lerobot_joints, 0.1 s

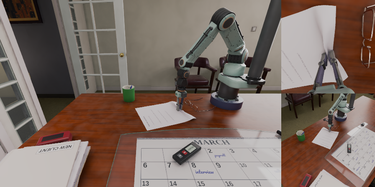R joints -43 51 -36 122 -28 11 -86, 303 90 18, 1 0 -100, -94 -35 0, 5. Camera 482 758 397, 6 -92 -40, -100 -5 -2
{"j1.pos": -42.8, "j2.pos": 51.2, "j3.pos": -36.0, "j4.pos": 121.8, "j5.pos": -27.6, "j6.pos": 11.3, "j7.pos": -86.0, "grip.pos": 6}

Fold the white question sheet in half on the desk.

{"j1.pos": -42.8, "j2.pos": 51.0, "j3.pos": -36.1, "j4.pos": 121.9, "j5.pos": -27.6, "j6.pos": 11.4, "j7.pos": -86.0, "grip.pos": 0}
